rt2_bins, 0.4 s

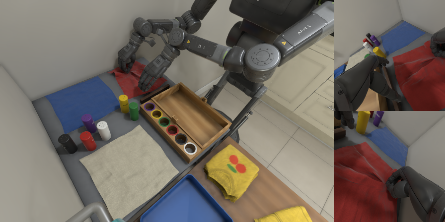R 456 -372 15, 0 0 -100, 100 0 0, 0, tips 16 53 119, 20 61 126, 4 55 124, -13 54 122, -28 55 109. L 453 -184 74, 0 -14 -99, -100 0 0, 96, tips 15 13 123, 21 -106 124, 4 -106 125, -12 -107 122, -28 -104 102. Base. Camera 817 289 608, -45 -43 -78, -76 64 8

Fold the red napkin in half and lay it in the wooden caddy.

0 128 128 138 127 109 128 255 128 129 128 128 127 128 128 127 128 128 128 128 128 128 128 128 128 128 128 128 128 0 128 128 128 128 128 128 128 128 128 128 128 128 128 128 128 128 128 128
